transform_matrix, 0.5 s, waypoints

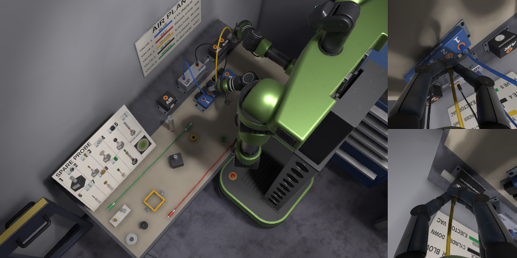R 524 -266 144, 45 -8 -89, -57 74 -36, 0, tips 0 -8 144, 12 -1 142, -12 14 147. L 409 21 114, 44 9 -90, 61 70 37, 0, tips 0 8 144, 12 1 143, -12 -15 147. Base. Camera -107 697 1862, 25 -25 -94, -75 -66 -2
right matrix: -0.687 -0.569 0.453 0.524 -0.667 0.741 -0.082 -0.266 -0.289 -0.358 -0.888 0.144; gripper: 0.000; thumb: 0.000 -0.008 0.144; index: 0.012 -0.001 0.142; middle: -0.012 0.014 0.147
left matrix: -0.662 0.609 0.437 0.409 0.705 0.704 0.086 0.021 -0.256 0.365 -0.895 0.114; gripper: 0.000; thumb: 0.000 0.008 0.144; index: 0.012 0.001 0.143; middle: -0.012 -0.015 0.147
base: 0.000 0.000 0.000

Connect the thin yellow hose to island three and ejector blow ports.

right matrix: -0.733 -0.417 0.537 0.571 -0.447 0.891 0.081 -0.247 -0.512 -0.180 -0.840 0.128; thumb: 0.000 0.004 0.139; index: 0.012 -0.004 0.141; middle: -0.012 -0.006 0.138
left matrix: -0.745 0.407 0.529 0.435 0.446 0.893 -0.059 -0.021 -0.496 0.192 -0.847 0.097; thumb: 0.000 -0.004 0.139; index: 0.012 0.004 0.141; middle: -0.012 0.005 0.138
